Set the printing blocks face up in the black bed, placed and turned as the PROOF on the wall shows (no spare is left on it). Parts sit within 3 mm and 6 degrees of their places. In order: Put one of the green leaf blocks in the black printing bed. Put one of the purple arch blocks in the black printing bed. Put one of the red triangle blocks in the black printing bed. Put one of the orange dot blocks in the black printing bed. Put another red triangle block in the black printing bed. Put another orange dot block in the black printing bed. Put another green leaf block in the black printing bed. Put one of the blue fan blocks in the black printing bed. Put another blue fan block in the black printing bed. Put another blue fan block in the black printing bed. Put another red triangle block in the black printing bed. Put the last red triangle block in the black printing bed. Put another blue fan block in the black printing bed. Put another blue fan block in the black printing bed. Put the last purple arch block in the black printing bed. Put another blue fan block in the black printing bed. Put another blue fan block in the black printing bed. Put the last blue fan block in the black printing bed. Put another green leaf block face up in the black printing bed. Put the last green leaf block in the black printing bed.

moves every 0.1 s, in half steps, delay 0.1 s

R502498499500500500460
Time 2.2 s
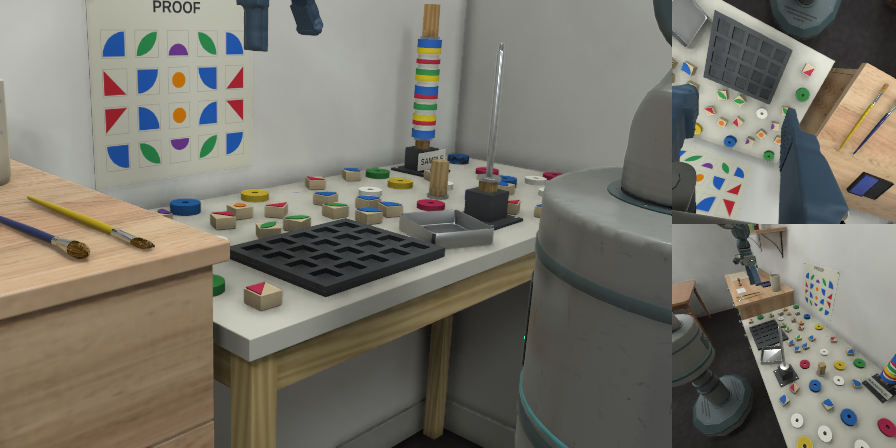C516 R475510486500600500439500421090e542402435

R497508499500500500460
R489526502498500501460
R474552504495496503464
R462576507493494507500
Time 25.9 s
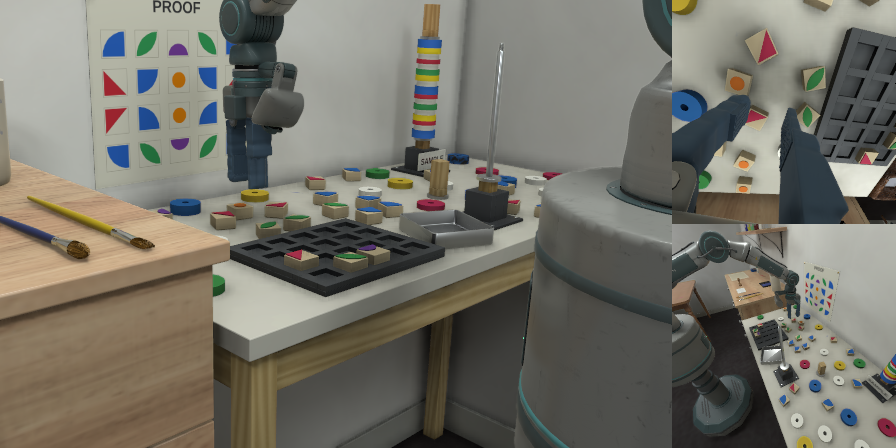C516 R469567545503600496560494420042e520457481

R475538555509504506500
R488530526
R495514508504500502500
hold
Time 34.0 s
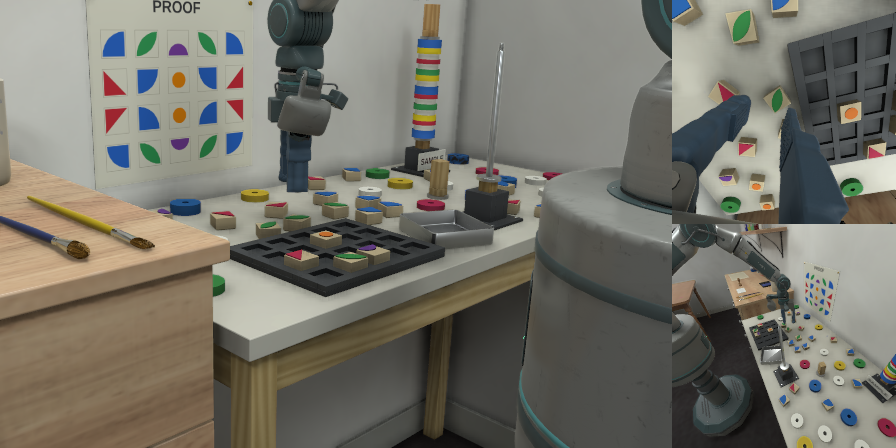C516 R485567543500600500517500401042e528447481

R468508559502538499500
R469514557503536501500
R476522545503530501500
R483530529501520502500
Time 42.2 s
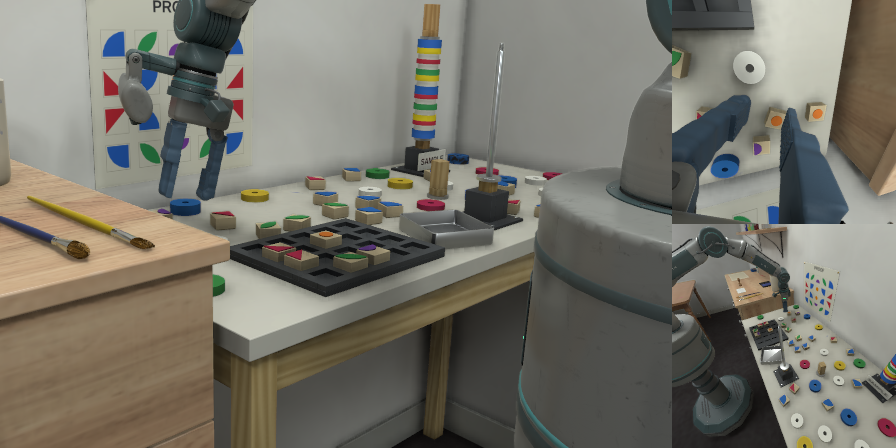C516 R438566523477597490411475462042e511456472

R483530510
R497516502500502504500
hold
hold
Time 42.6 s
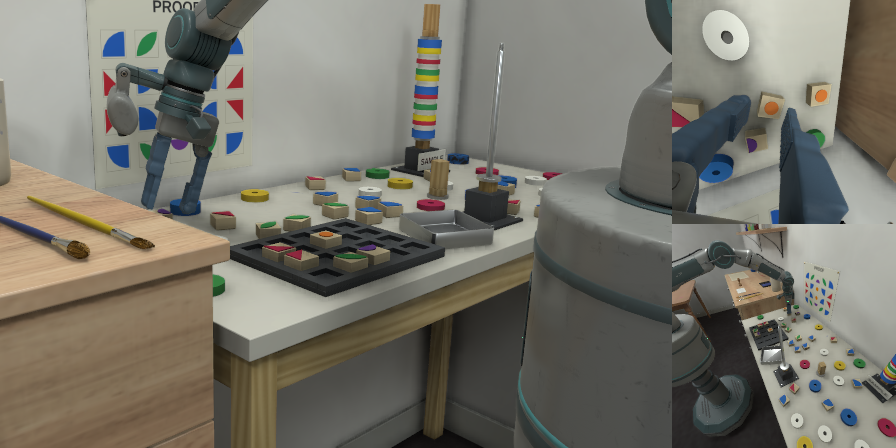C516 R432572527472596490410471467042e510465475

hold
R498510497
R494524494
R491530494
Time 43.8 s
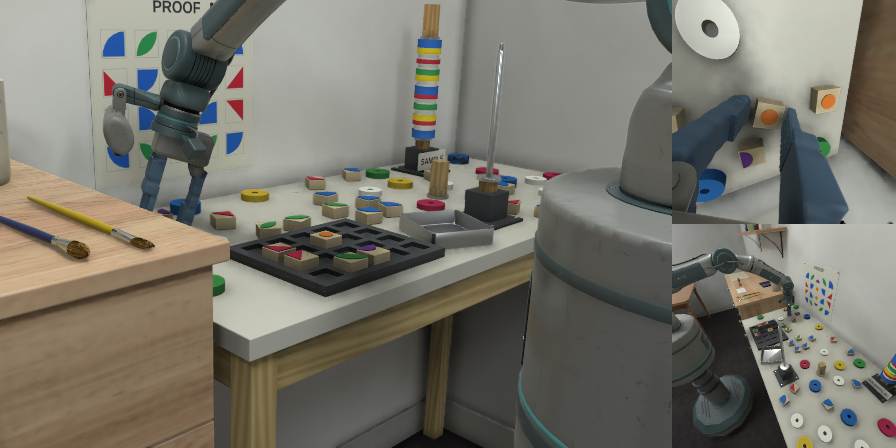C516 R430579526472595490410470467042e508471475

R502498499500500500460
hold
R501486497
R501464497
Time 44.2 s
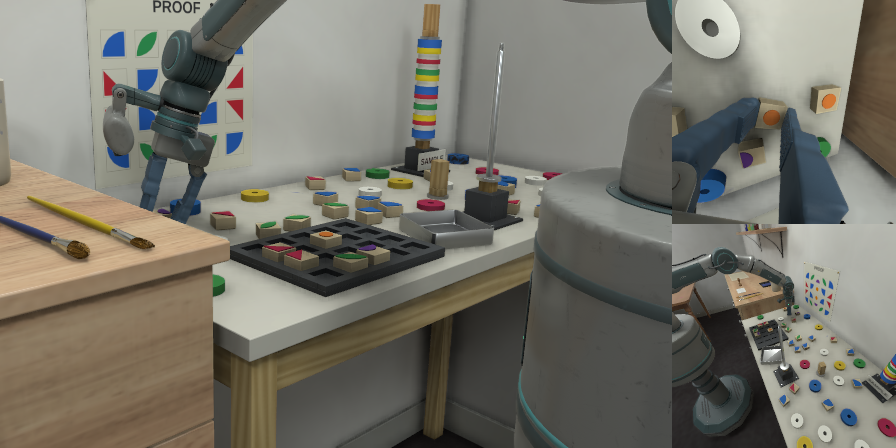C516 R430579526472596490410470467031e508471475

R509442495500498500500
R523428491500496500500
R547432485500492500500
R577446476500488500500
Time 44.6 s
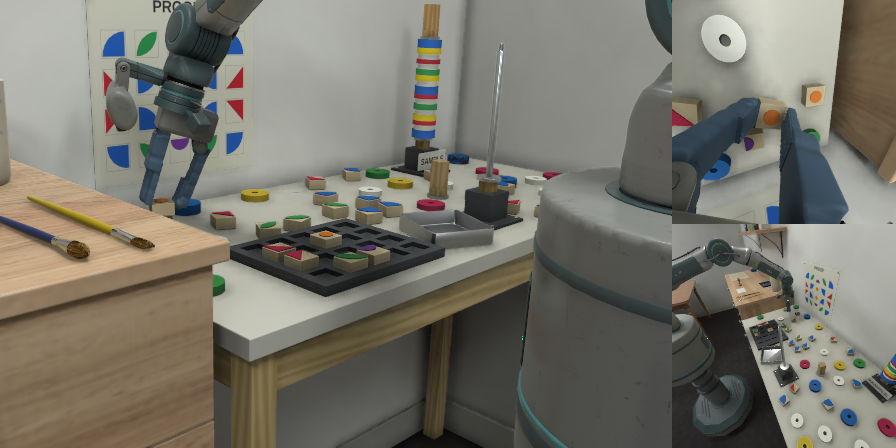C516 R434566525472595490411470465031e511458473

R602468468499484498500
R611480463499482498500
R613490462499480498500
R612494464499480498500
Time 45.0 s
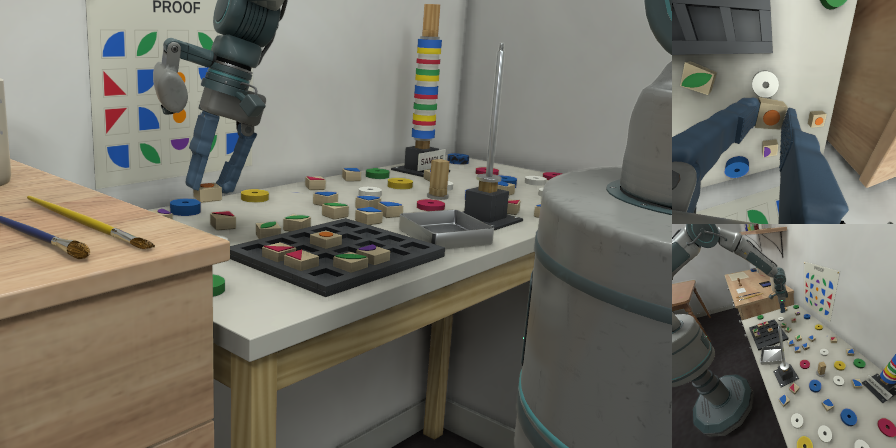C516 R453562519473595487415470456031e519444472

R614498463499480498500
R614500463499482498500
R614502463499482498500
R614504463499480498500
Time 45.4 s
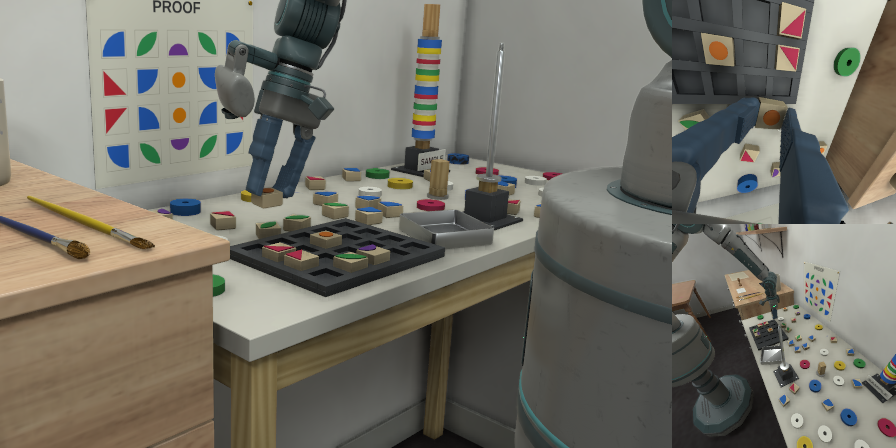C516 R475562512475595484422470445031e529432471

R611510463499480498500
R609518464501482497500
R590526471501484497500
R560534480499490498500
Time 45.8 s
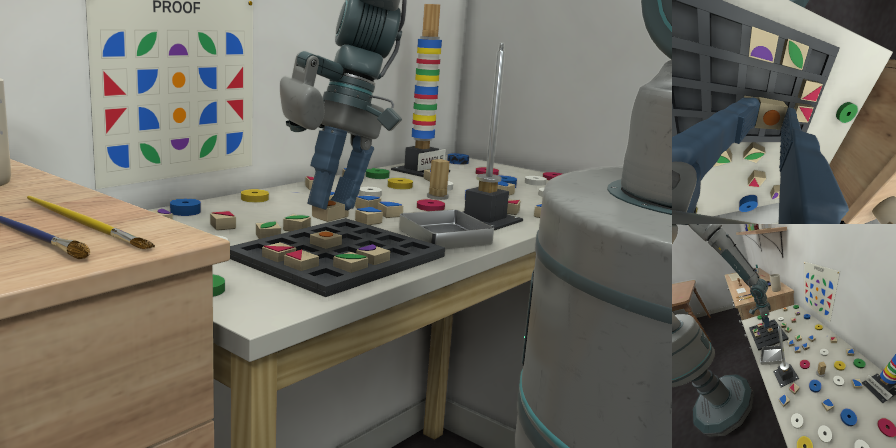C516 R500566504478596481431471434031e540425473

R530530488499494498500
R510518494
hold
hold
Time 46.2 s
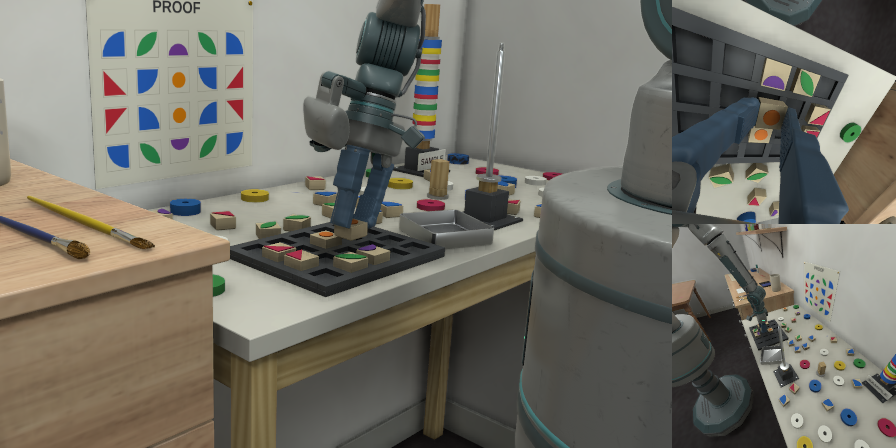C516 R503571503479596479432471433031e541427475

hold
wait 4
R498510497500502500500
R500524496
R501530497
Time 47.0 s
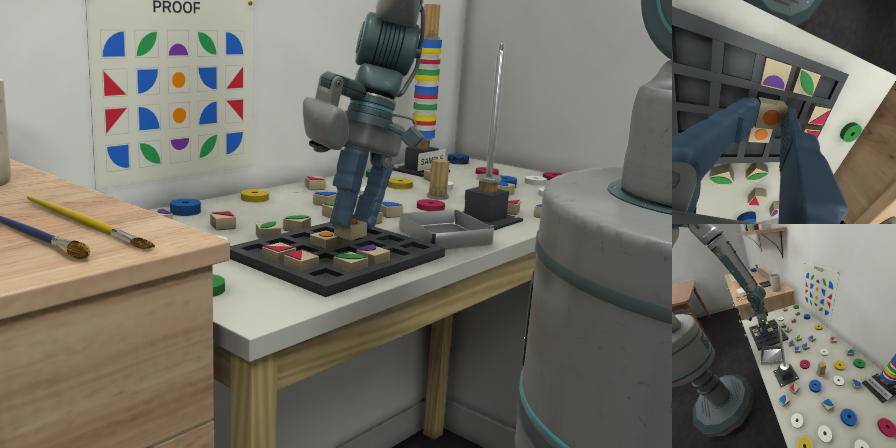C516 R503572503479596480432471433031e540429476

R502524499
R501518497
R501512497
R501506497
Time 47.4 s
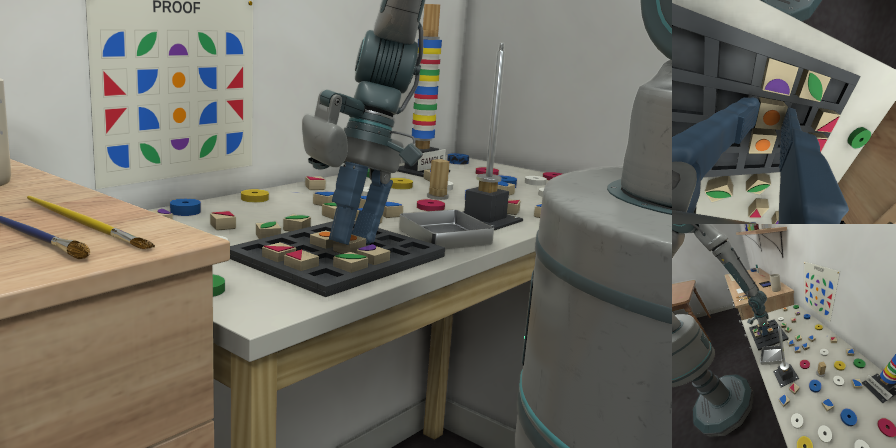C516 R503577503479596479432470433031e539432478

hold
hold
R501498497500500500510
R501498497500500500506
hold
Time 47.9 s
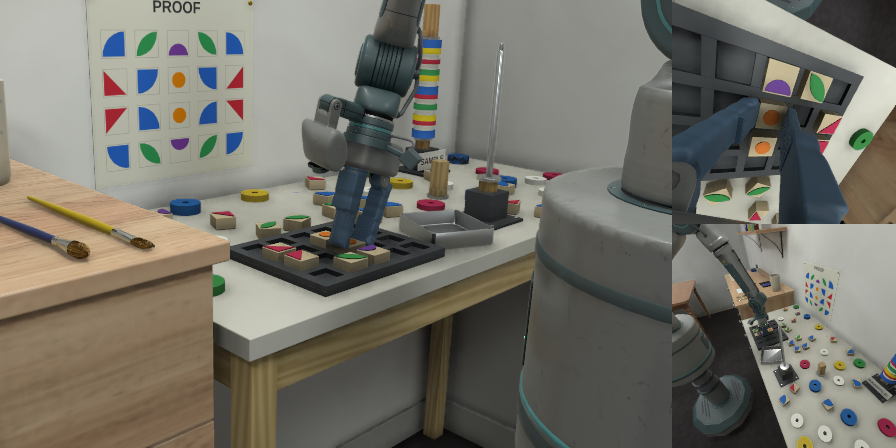C516 R503578503479596479432470433031e539432478

hold
R501494497
R502478499
R500460500502500499505
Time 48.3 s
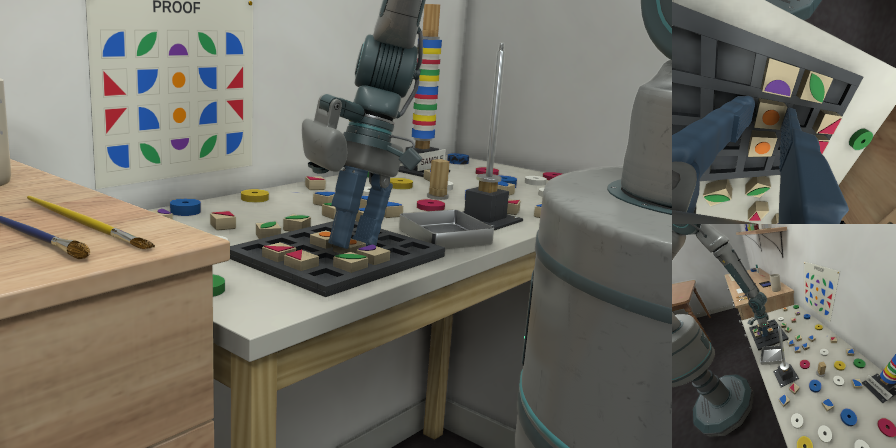C516 R503578503479596479432470433037e539432478

R498446501
R494444506
R484454531500494500500
R471470560500486500500
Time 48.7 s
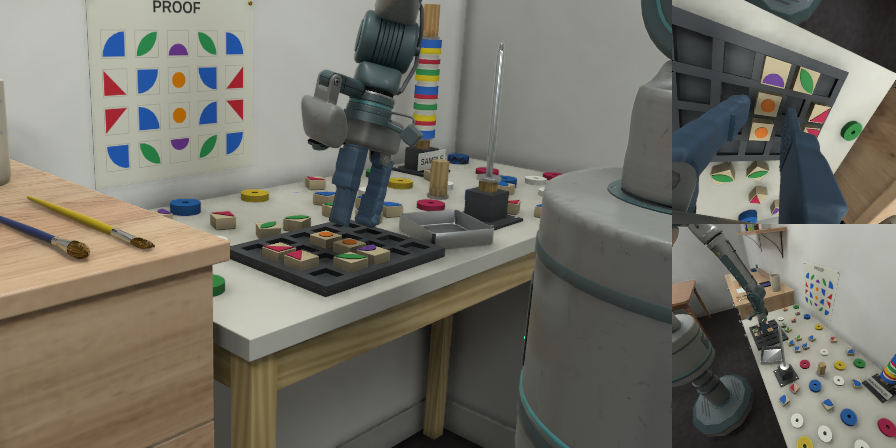C516 R503567504479596480432471433042e541426474

R460486581498480501500
R455492591500474500500
R454498594500472500500
R456504593501472502500
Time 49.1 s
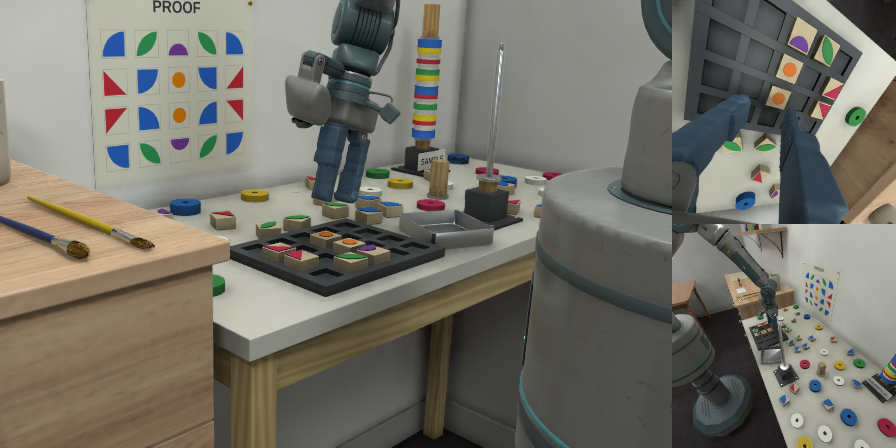C516 R494564522483596477443471423042e537437481

R461514585501474502500
R463520574503476501500
R474530549503482501500
R487534524
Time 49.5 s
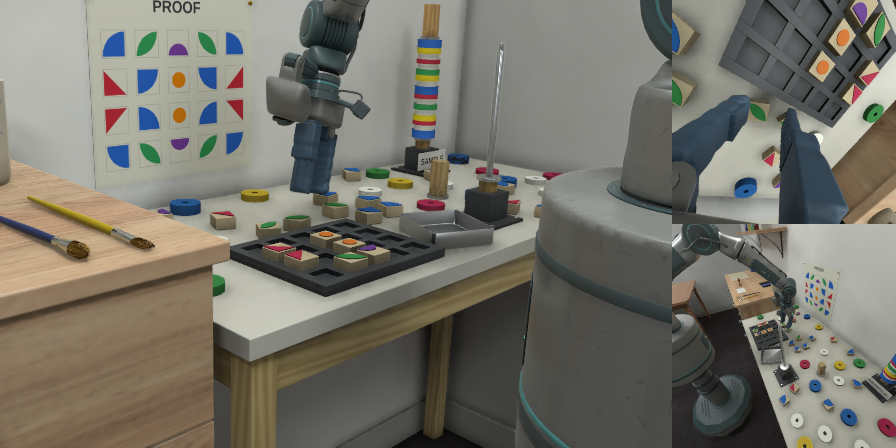C516 R486568539488596474458471414042e533454488

R496522505501498502500
R500506500
hold
hold
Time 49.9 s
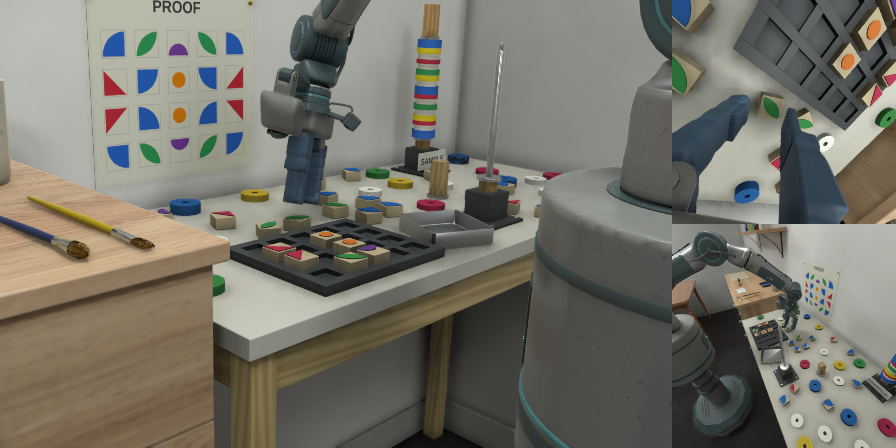C516 R486572541488596473460471413042e533457489

R499510494
R496524490500502500500
R494532487
R495526489
